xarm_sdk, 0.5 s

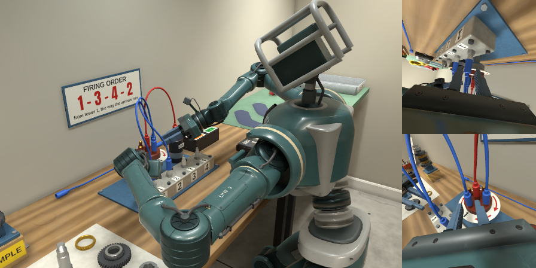R 476 104 996, 58 70 -41, 78 -63 4, 27. L 405 264 963, 40 -70 -58, 87 49 0, 27. Base. Camera -242 906 1466, 53 -75 -39, -82 -57 -1
right.set_servo_cartesian([476.4, 103.7, 996.3, 175.2, -65.4, 55.4])
right.set_gripper_position(212)
left.set_servo_cartesian([404.9, 263.6, 962.9, 179.8, 54.2, 119.5])
left.set_gripper_position(206)
base.move(0.0, 0.0, 0.0)

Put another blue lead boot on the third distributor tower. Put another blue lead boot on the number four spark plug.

right.set_servo_cartesian([434.6, 14.8, 1023.4, 166.0, -47.5, 68.5])
left.set_servo_cartesian([439.0, 321.7, 993.0, 174.5, 45.0, 112.3])
left.set_gripper_position(230)
base.move(-0.2, 0.0, 0.0)
